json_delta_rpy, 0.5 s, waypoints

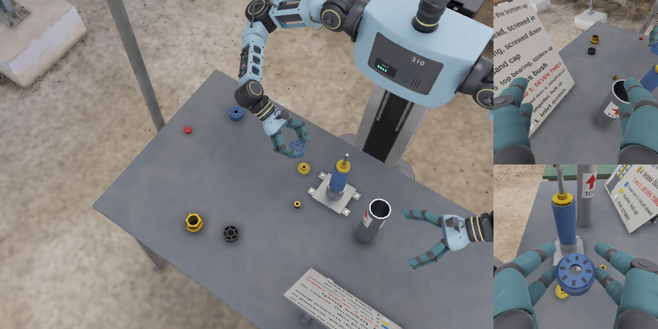R 396 -147 205, 4 86 -50, 100 -5 0, 45, tips 19 -31 131, 19 31 131, -19 31 131, -19 -32 131. L 502 262 302, 50 -71 -50, -82 -58 0, 112, tips 19 66 131, 19 -66 131, -19 -66 131, -19 66 131. Base. Camera 1036 175 1477, -35 -29 -89, -59 81 -3

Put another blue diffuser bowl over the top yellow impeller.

{"right": {"position": {"x": 4.9, "y": 75.8, "z": 108.5}, "rotation": {"roll": 0.3, "pitch": 0.0, "yaw": 21.6}, "grip": 0.40, "thumb": {"thumb_x": 0.0, "thumb_y": 0.2, "thumb_z": -0.7}, "index": {"index_x": 0.0, "index_y": -0.6, "index_z": -0.4}, "middle": {"middle_x": 0.0, "middle_y": -9.9, "middle_z": -1.9}, "ring": {"ring_x": 0.0, "ring_y": 10.6, "ring_z": -1.5}}, "left": {"position": {"x": 0.2, "y": 0.3, "z": -0.2}}, "base": {"forward": 0.1, "left": -0.2, "turn_left": 0.0}}
